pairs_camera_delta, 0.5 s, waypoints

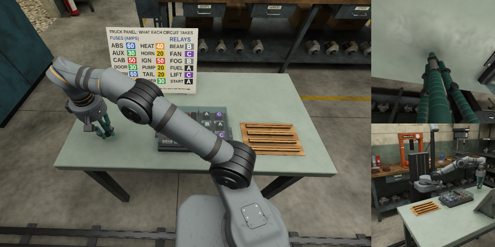R -321 39 718, 1 59 81, 52 -69 50, 24. Base. Head 2 54. Camera 647, 0 -59 -81

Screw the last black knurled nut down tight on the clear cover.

position x=+36 y=-29 z=-22 rotation rx=-0.4 ry=-6.0 rz=-8.0 grip=-9 | base forward=+0 left=+0 turn_left=+0.0 | head pan=-0.1 tilt=+0.0
